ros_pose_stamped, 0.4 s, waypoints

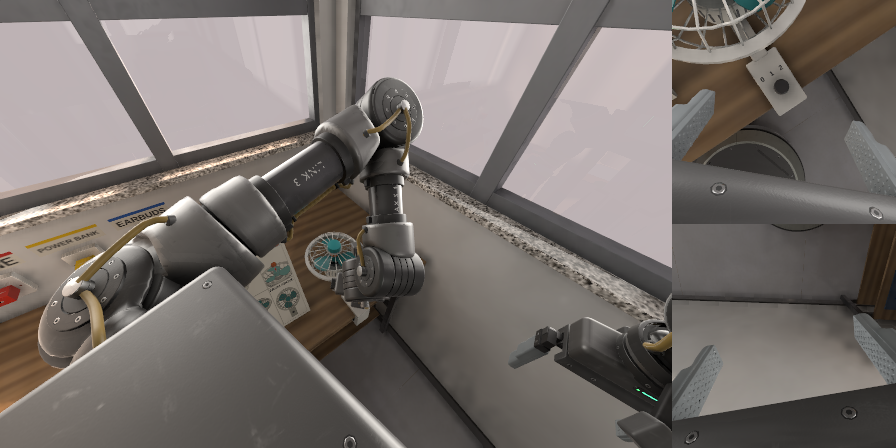R 355 -154 336, 0 0 -100, 0 100 0, 110. L 385 195 154, 34 20 -92, 49 -87 0, 109. Base. Head 40 45. Camera 112 51 708, 55 45 -70, 64 -77 0
right_pose: {position: {x: 0.3546, y: -0.1537, z: 0.3358}, orientation: {x: 0.001, y: 1.000, z: 0.001, w: 0.001}}
right_gripper: {position: 0.1100}
left_pose: {position: {x: 0.3846, y: 0.1952, z: 0.1545}, orientation: {x: -0.948, y: -0.246, z: -0.195, w: 0.053}}
left_gripper: {position: 0.1092}
base: {forward: 0.0000, left: 0.0000, turn_left: 0.000}
head: {pan: 0.691, tilt: 0.779}

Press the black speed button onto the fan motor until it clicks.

right_pose: {position: {x: 0.3553, y: -0.1531, z: 0.3356}, orientation: {x: 0.001, y: 1.000, z: 0.001, w: 0.000}}
left_pose: {position: {x: 0.3826, y: 0.1948, z: 0.1593}, orientation: {x: -0.949, y: -0.246, z: -0.193, w: 0.052}}
left_gripper: {position: 0.1096}
